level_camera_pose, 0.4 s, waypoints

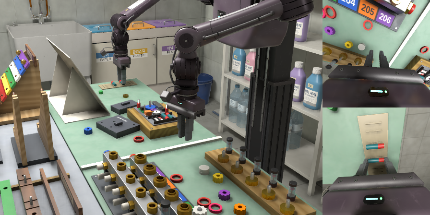R -194 587 1864, 0 100 0, -43 0 90, 47. L 72 504 1062, 0 100 0, -67 0 74, 18. Base. Camera 613, 0 37 93, 100 0 0
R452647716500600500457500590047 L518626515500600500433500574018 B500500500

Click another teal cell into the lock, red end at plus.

R453640713500600500458500591037 L518626516500600500432500574018
